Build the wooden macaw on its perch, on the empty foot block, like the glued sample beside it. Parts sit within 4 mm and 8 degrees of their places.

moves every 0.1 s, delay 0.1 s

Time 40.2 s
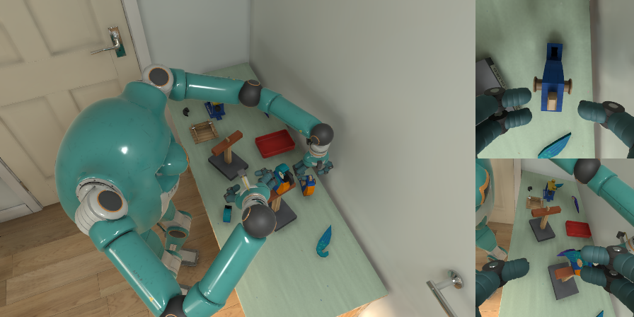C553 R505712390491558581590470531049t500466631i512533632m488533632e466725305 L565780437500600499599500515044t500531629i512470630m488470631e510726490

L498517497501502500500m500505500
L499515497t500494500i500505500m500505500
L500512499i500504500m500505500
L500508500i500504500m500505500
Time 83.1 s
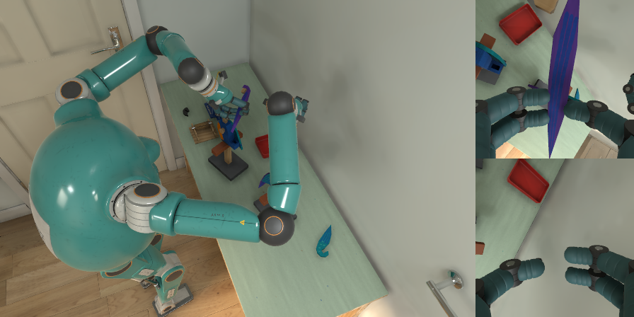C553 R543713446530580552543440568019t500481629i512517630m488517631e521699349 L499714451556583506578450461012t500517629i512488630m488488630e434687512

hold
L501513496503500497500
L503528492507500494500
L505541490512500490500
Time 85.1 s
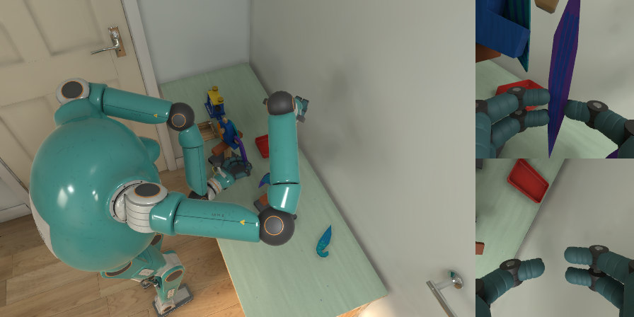C553 R543713447530580552543440568019t500481629i512517630m488517631e521699349 L505779455573498568563464431012t500517629i512488630m488488630e452718455

hold
hold
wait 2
L500500501
L499502503
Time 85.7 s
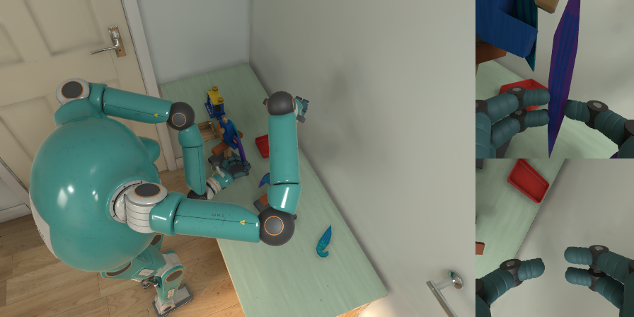C553 R543713446530580552543440568019t500481629i512517630m488517631e521699349 L504780455573499568564465432012t500517629i512488630m488488630e453718456

L499503504501500500500
L499504504
L498503504500499499500
L498503504
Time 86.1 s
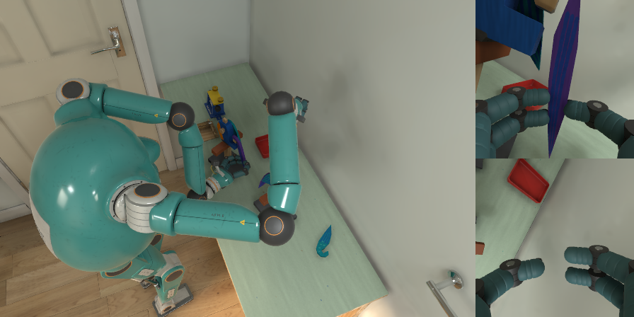C553 R543713446530580552543440568019t500481629i512517630m488517631e521699349 L504781457573498569564465431012t500517629i512488630m488488630e452719457

L499503505
L499504505
L498504503
L499504501
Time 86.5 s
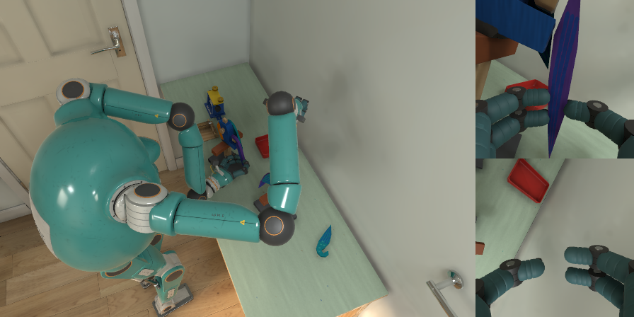C553 R543713446530580552543440568019t500481629i512517630m488517631e521699349 L503783459572498569564464432012t500517629i512488630m488488630e452720458

L500504500
L500504500
L500504500
L500504500
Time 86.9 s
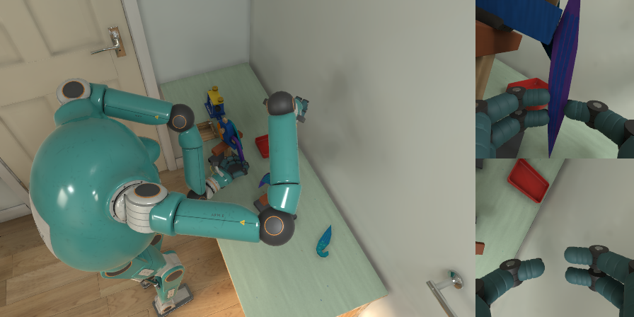C553 R543713446530580552543440568019t500481629i512517630m488517631e521699349 L503785459572498569564464432012t500517629i512488630m488488630e452722457

L500504500
L500504500
L500505500
L500505500
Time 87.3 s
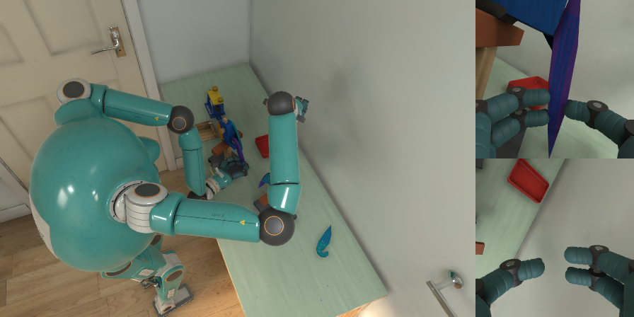C553 R543713446530580552543440568019t500481629i512517630m488517631e521699349 L503786459572498569564464432012t500517629i512488630m488488630e451723457

L500503499
hold
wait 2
L499500501t500495498i500506497m500504499
L498500502t500500499i500501500m500501500
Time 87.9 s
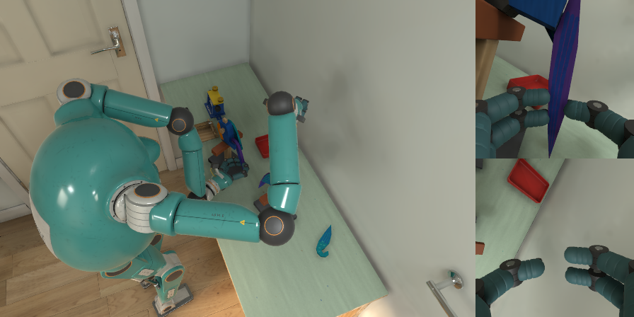C553 R543713446530580552543440568019t500481629i512517630m488517631e521699349 L503787459572498569564464432012t500517629i512488630m488488630e451725457

Lt500502500i500499500m500499500
Lt500502500i500497500m500497500
Lt500503500i500496500m500496500
Lt500505501i500493500m500493500
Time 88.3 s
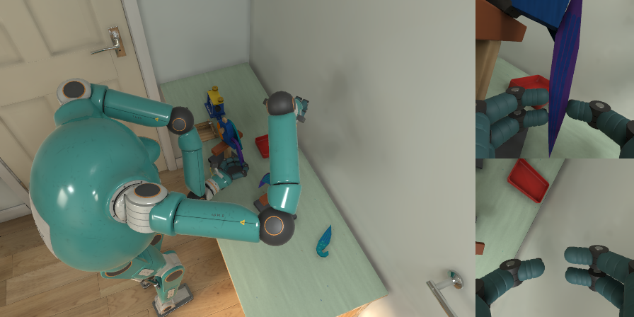C553 R543713446530580552543440568019t500481629i512517630m488517631e521699349 L503787459572498569564464432017t500520630i512486631m488486631e451725457

R500500499t500498500i500502500m500502500 L499500500t500503500
R506504491497497499500t500490500i500511500m500510500 L496500496t500501500
R514510481494493497500t500485502i500516502m500515502 L491500491
R521517470491489496500t500487502 L487497486499498502500t500499500
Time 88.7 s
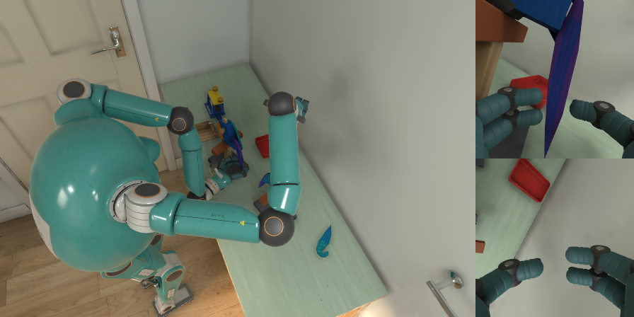C553 R544714445529581551542441569025t500478629i512520631m488520631e521699348 L502787459572498569564464432026t500523630i512480631m488480631e451725457

R525523462489486495500 L486492483497495504500
R526528460487483495500m500503500 L489477485493489508500
R525532461486481495500 L494459489489484513500e508456506
R524534463485480495500 L498448495485482515500e507439508
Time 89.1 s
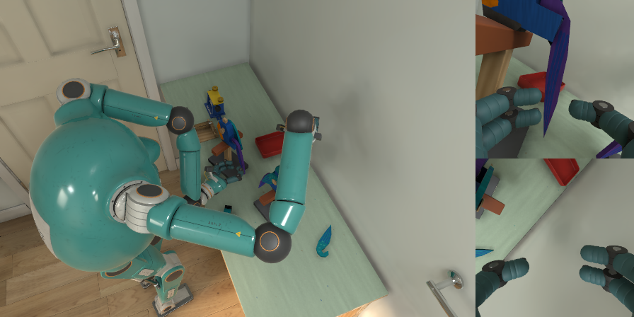C553 R554723430525587543522451585050t500466631i512533632m488532633e518700338 L496783452566507575572466440025t500522630i512479631m488480631e452720456

R522537465485479496500 L500446498483483515500e503431509
R520540467486478497500 L501444503481485514500e496425512
R519542468486477498500 L501440509480487512500e487419517
R518542470486477498500 L500438516479492510500e478422530
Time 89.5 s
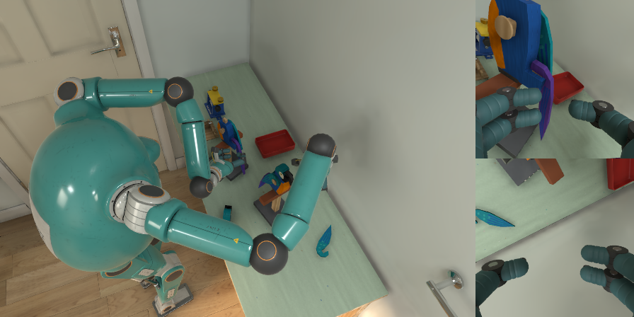C553 R564740414519593531490470595051t500465631i512533632m488533632e516703333 L495760452541539583591474468025t500522630i512479631m488480631e453690460

R515547473486477500500 L497442522479498508500e473440549
R514548475488477500500 L496446531480505505500e465453565
R513550477489477501500 L494451538482512502500e455465576
R512551478489478502500 L491459544486518500500e447480582
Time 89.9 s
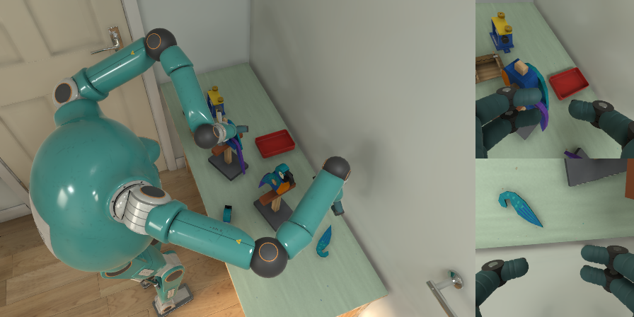C553 R572763399509598516453490588051t500465631i512533632m488533632e517711335 L493733463533570564594477476025t500522630i512479631m488480631e436659489

R510551481490479502500 L488469549489523498500e438494582
R507553484491481503500 L485483550492526498500
R507547488493484502500 L483488548495526497500
R502545492495487502500 L483500540497523498500
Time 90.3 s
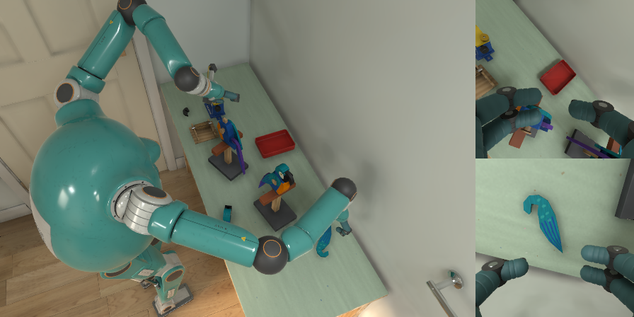C553 R576783392503600505431498573051t500465631i512533632m488533632e518718340 L490721480551577539582470452025t500522630i512479631m488480631e415658515

R501535496497491501500 L486504530498519498500
R501524498498495501500 L492504517499511499500
R501516499 L497502506
R501508500
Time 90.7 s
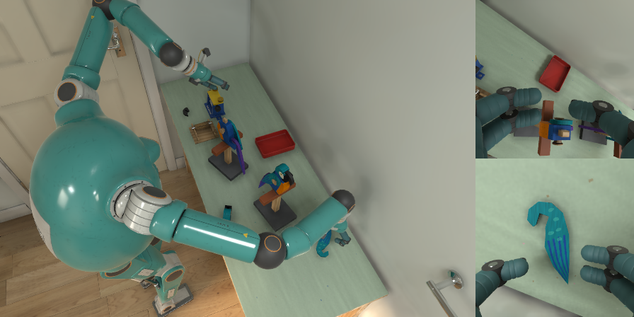C553 R576799390500600500421500562051t500465631i512533632m488533632e518726345 L484722492561576520565465433025t500522630i512479631m488480631e393666531

hold
hold
R500499500 L500500500500500500500
hold
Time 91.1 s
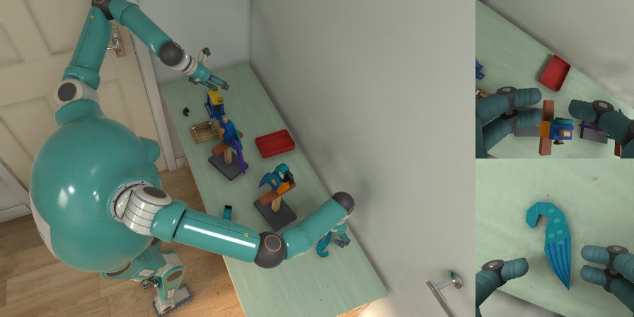C553 R576801390500600500421500562051t500465631i512533632m488533632e518727346 L484722493561577520565465433025t500522630i512479631m488480631e392666531

hold
R500508502e498501504
R499516503t500504498i500496498m500496498e499505507
R499518503500501499500i500497499m500497499e498508507 L500501501
R499518502i500497499m500498499e498509506
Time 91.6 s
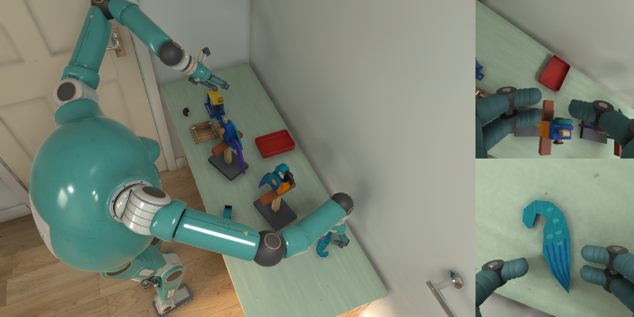C553 R577804390500600500421500562049t500466631i512533632m488532632e518727348 L484721492561576520565465432025t500522630i512479631m488480631e392665530

R501511502t500503499i500495499m500494499e499505505 L500499500
R499510500t500504500i500494500
Rt500507500i500495500m500495500
R500501500t500505500i500495500m500495500
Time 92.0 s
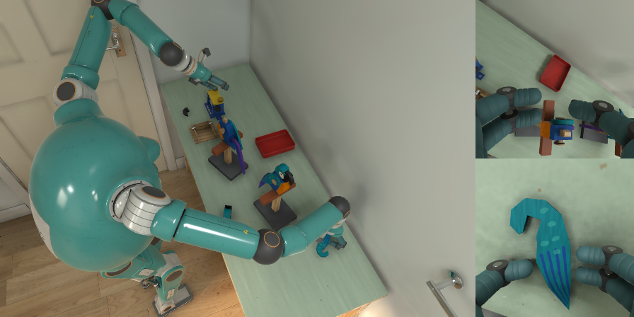C553 R576810391500600500422500563039t500471629i512527631m488527631e517730350 L484722493561577520565465433025t500522630i512479631m488480631e392665530

Ri500495500m500495500
Rt500499500i500495500m500495500
Rt500501499i500497499m500497499
Rt500509495i500493496m500493496
Rt500515492i500489494m500489494
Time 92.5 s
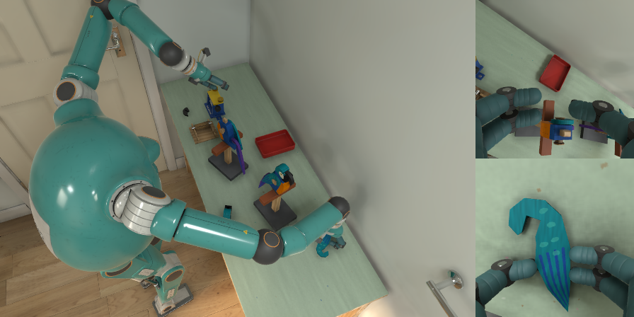C553 R576810391501600500422500563029t500475629i512521630m488521630e517731350 L484722493561577520565465433025t500522630i512479631m488480631e392665530

Rt500512494i500491496m500491496
Rt500515493i500489496m500489496
Rt500516493i500488496
R500500500t500516492i500487495m500488495
R500495500
R500487500t500517491i500486494m500487494
R501473501501502496500
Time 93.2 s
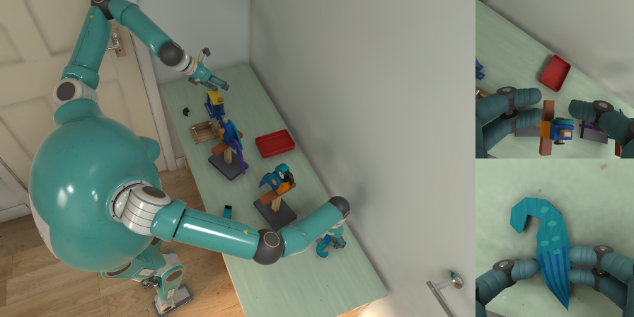C553 R576810391500600500422500562028t500476630i512521630m488521630e517730349 L484722493561577520565465433025t500522630i512479631m488480631e392665530

R500462503503505492500t500518490m500486494
R501451504505508489500
R501445507507511487500
R501443510510512486500
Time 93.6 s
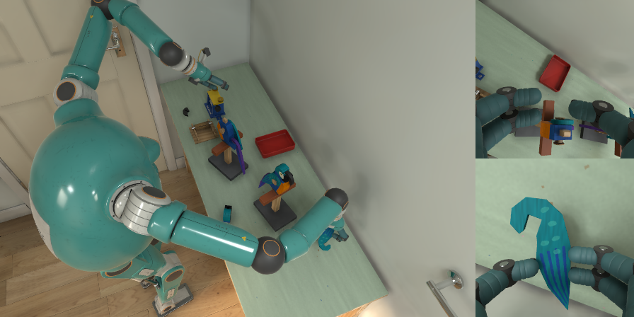C553 R577794392511599503427506568028t500476630i512521631m488521631e517722339 L484722492561577520565465433025t500522630i512479631m488480631e392665530

R501443512512512486500
R500444514514512487500
R500444516516513488500e492475481
R499445518519513490500
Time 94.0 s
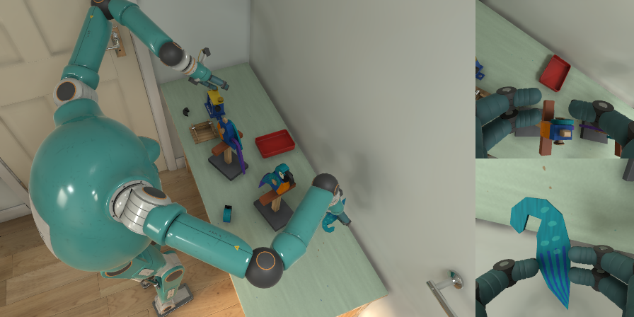C553 R577765398537591518445506583028t500476630i512521631m488521631e513708326 L484722493561577520565465433025t500522630i512479631m488480631e392665531

R498446520521513491500
R497448521522513493500
R496451522524512496500
R494454524525512498500
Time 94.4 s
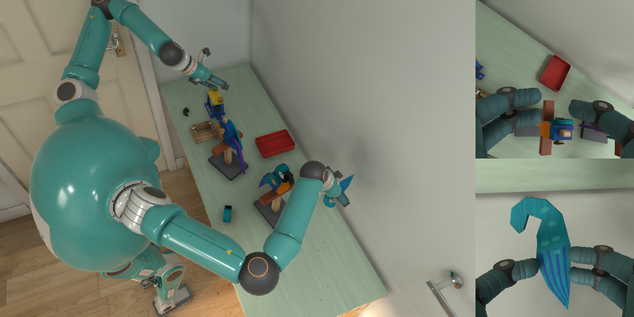C553 R577744406551579533460488591028t500476630i512521631m488521631e510702322 L484722492561577520565465433025t500522630i512479631m488480631e392665531

R492458526525511500500
R489462528525510503500
R486467529525509505500
R482472529525509506500
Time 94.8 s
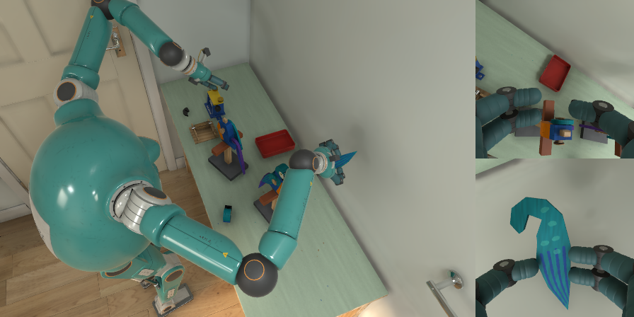C553 R573724418558563551476454585028t500476630i512521631m488521631e510701321 L484722493561577520565465433025t500522630i512479631m488480631e392665531

R479478529525509507500
R476485529525508509500
R473491529524507510500e505517509
R469498527524507511500
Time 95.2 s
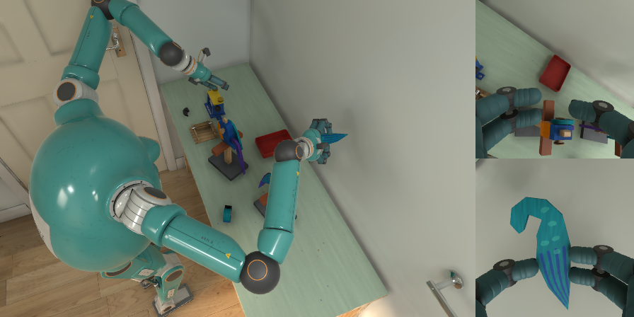C553 R564714431560548564493423564028t500476630i512521631m488521631e512706324 L484722493561577520565465433025t500522630i512479631m488480631e392665531

R467503525524507512500
R466510523523507513500
R465512521523507514500
R464515518523506514500
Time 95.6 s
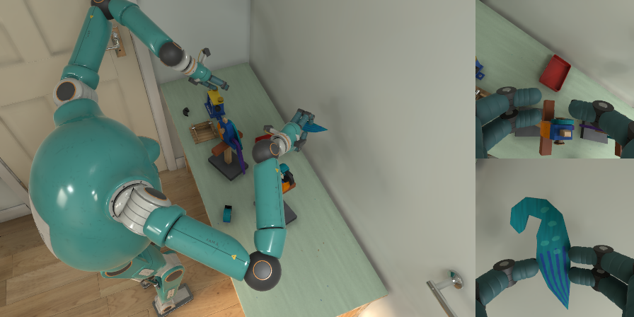C553 R550714443560534572514407533028t500476630i512521631m488521631e513719330 L484722492561577520565465433025t500522630i512479631m488480631e392665530

R464518516523506514500
R463521515522506514500
R462522514522506515500t500518488i500485493
R462524512522506515500e468560526
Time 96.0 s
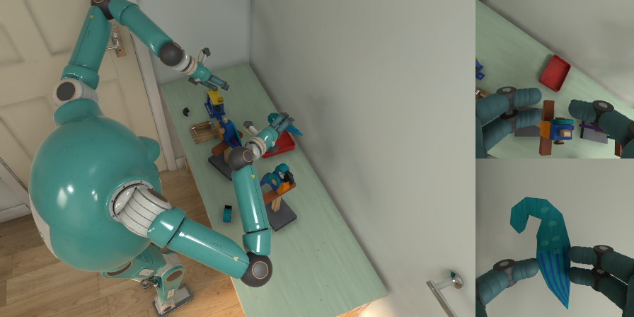C553 R534722450561522576536407498028t500476630i512521631m488521631e509744340 L484722492561577520565465433025t500522630i512479631m488480631e392665530

R461526510521507515500e458559524
R459528509521506515500e445559522
R458529509522506514500e433555518
R457532508521507514500e423548512
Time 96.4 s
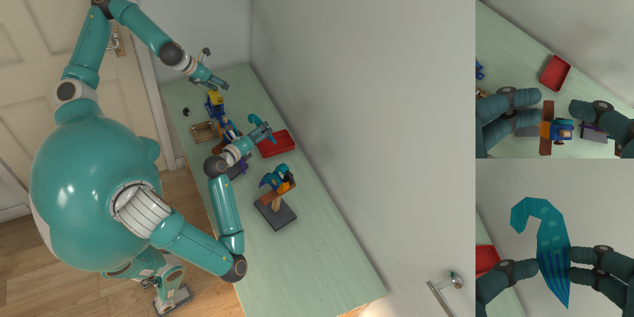C553 R517732455564511576555424465028t500476630i512521631m488521631e490770351 L484722493561577520565465433025t500522630i512479631m488480631e392665530

R456531506521506514500e417537506
R458531505518505512500e419525499
R462530504515505510500e428515496
R473522505509503505500
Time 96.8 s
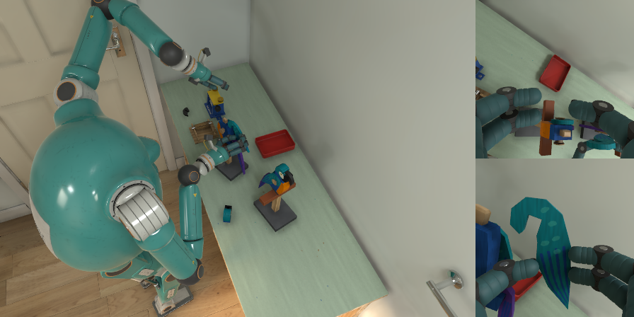C553 R498746457570503571564452440028t500476630i512521631m488521631e455787354 L484722493561577520565465433025t500522630i512479631m488480631e392665531

R485516506
R497509508
R503505509
R504502506
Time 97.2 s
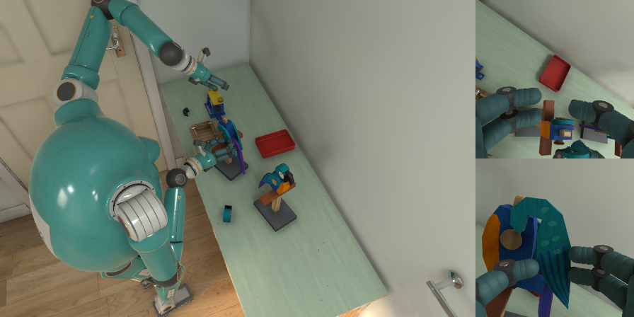C553 R491754460572500569564461434028t500476630i512521631m488521631e442789354 L484722492561577520565465433025t500522630i512479631m488480631e392665531

hold
hold
hold
R500500500
hold
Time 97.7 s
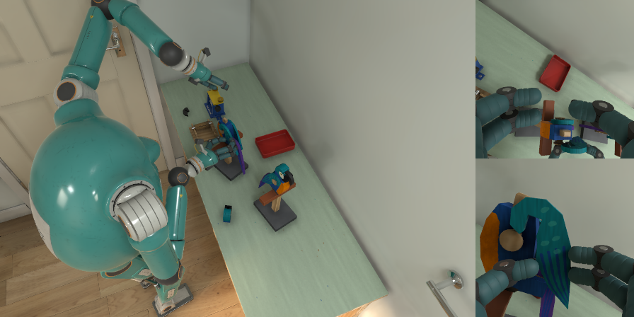C553 R492754461572500570564460434028t500476630i512521631m488521631e442789355 L484722493561577520565465433025t500522630i512479631m488480631e392665531

hold
R501500500500500501500
R502500501499501502500
R503500502499502503500
R503500502499502503500
R501500502499502502500
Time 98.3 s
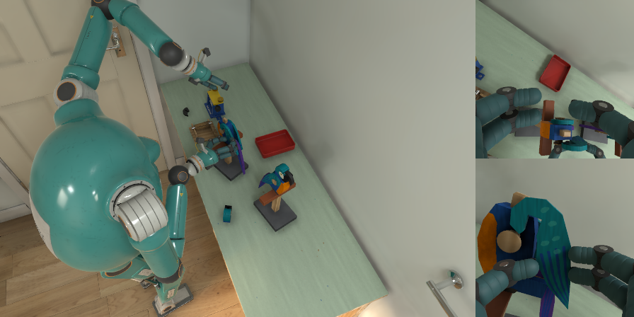C553 R492754462573503569564461434028t500476630i512521631m488521631e442789357 L484722492561577520565465433025t500522630i512479631m488480631e392665531

R499501503
R497501504
R496501504
R497501503
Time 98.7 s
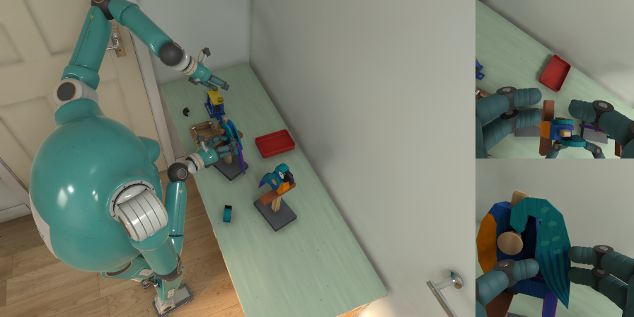C553 R492755463574505567564462433028t500476630i512521631m488521631e441789360 L484722493561577520565465433025t500522630i512479631m488480631e392665531

R498501502500499500500
R498501502
R498501503
R498501503501500499500
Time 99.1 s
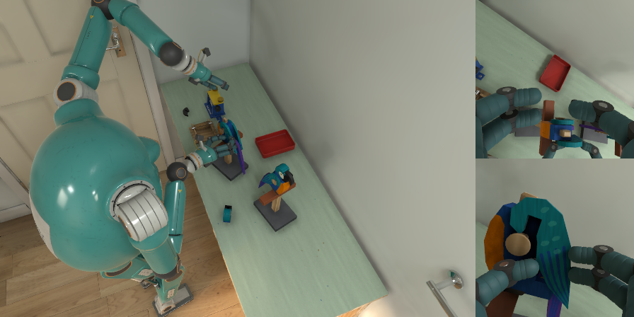C553 R491755464573505568564462433028t500476630i512521631m488521631e440789360 L484722492561577520565465433025t500522630i512479631m488480631e392665531

R498502503501499499500
R498504502501498499500
R499505501
R500506500e503500496
